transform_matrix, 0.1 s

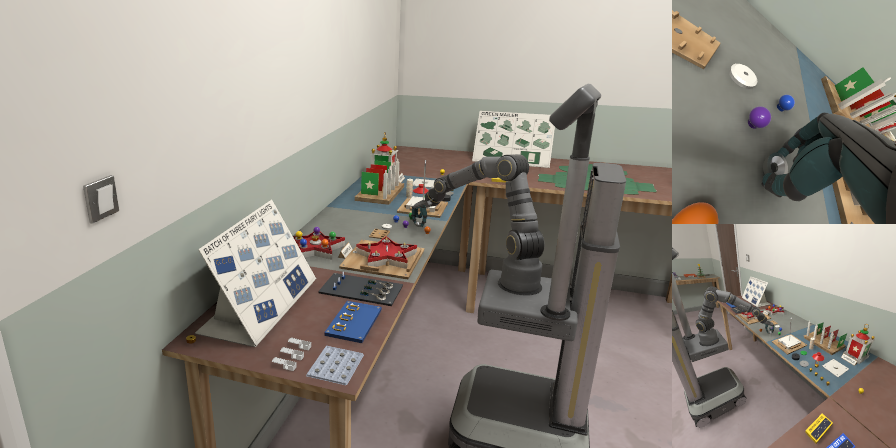R 484 -259 793, 0 0 -100, 88 -48 0, 12, tips 13 21 104, 13 56 105, 6 36 59. Base. Camera 26 1868 1640, 34 -87 -37, -93 -36 -1
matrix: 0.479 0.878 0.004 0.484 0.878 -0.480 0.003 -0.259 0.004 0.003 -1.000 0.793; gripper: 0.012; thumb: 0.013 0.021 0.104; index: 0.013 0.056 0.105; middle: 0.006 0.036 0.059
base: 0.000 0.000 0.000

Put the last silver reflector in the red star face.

matrix: 0.480 0.878 0.004 0.485 0.878 -0.480 0.002 -0.259 0.004 0.003 -1.000 0.793; gripper: 0.000; thumb: 0.014 0.031 0.102; index: 0.014 0.046 0.102; middle: 0.006 0.036 0.056
